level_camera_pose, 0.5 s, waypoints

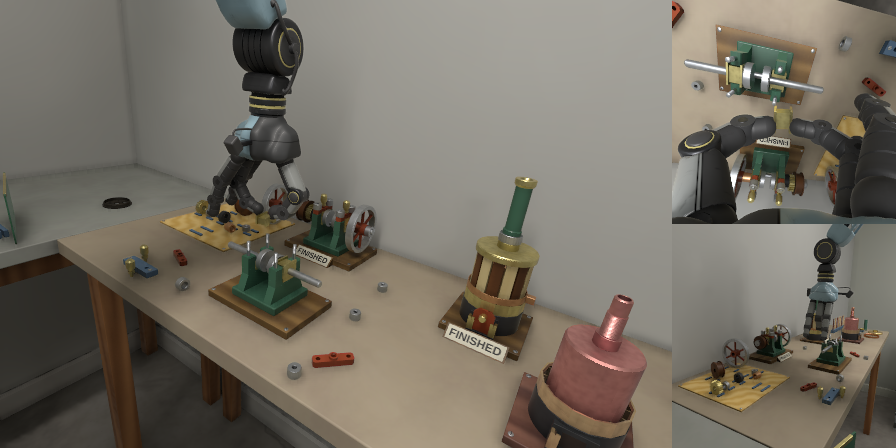R -107 244 650, 0 100 1, -90 0 45, 15, tips 0 -21 158, 30 95 176, 0 17 160, -30 105 172. Base. Camera 1253, 3 36 93, 100 -9 0
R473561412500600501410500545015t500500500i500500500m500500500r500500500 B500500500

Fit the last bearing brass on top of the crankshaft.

R472564404500600500419500559001t500505497m500492496r500496502
